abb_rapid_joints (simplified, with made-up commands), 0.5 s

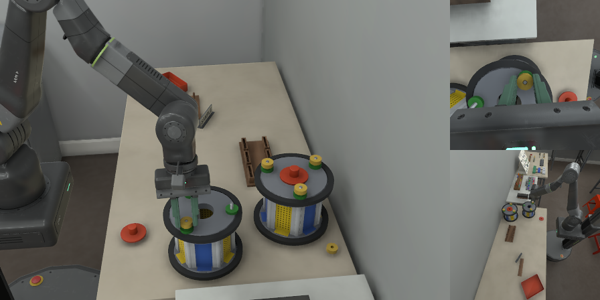R joints 16 37 92 -13 49 -101, 503 -233 166, 1 -17 -99, -100 -5 0, 26. Torso joints 445. Base. Camera 545 -994 903, 5 81 -59, 100 -7 -2
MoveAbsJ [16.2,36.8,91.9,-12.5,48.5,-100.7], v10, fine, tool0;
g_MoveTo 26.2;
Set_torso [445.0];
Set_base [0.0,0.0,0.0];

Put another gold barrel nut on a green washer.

MoveAbsJ [16.2,36.9,91.8,-12.5,48.6,-100.8], v10, fine, tool0;
g_MoveTo 38.2;
Set_base [0.1,0.0,0.0];
